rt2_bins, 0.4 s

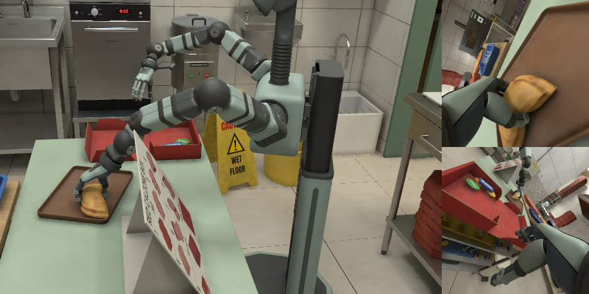R 568 -185 956, 4 20 -98, 15 97 21, 81, tips 12 -11 103, 18 89 104, 3 89 105, -11 90 102. L 545 445 877, -2 17 -99, -99 -17 -1, 44, tips 13 -14 104, 17 -73 105, 3 -68 105, -10 -66 103. Base. Camera 42 1640 1674, 11 -89 -44, -99 -14 5

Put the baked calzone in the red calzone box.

0 128 128 128 128 128 128 0 128 128 128 128 128 128 128 128 128 128 128 128 128 128 138 128 128 128 121 128 129 128 128 128 128 128 128 128 128 128 128 128 128 128
